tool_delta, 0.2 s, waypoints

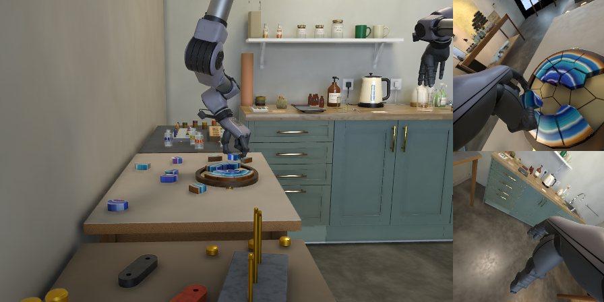R 679 73 1497, 0 100 0, 22 0 98, 96, tips 15 -12 123, 26 105 124, 5 106 125, -16 106 122, -40 102 103. L 32 323 1456, 0 100 1, -82 0 58, 16, tips 15 -25 108, 23 -67 110, 5 -44 63, -12 -42 56, -28 -40 51. Base. Camera 375, 0 20 98, 100 0 0

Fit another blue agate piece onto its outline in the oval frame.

R500500500500500500500 L500473506500501533485t501491498i499508497m500500500r500500500l500500500
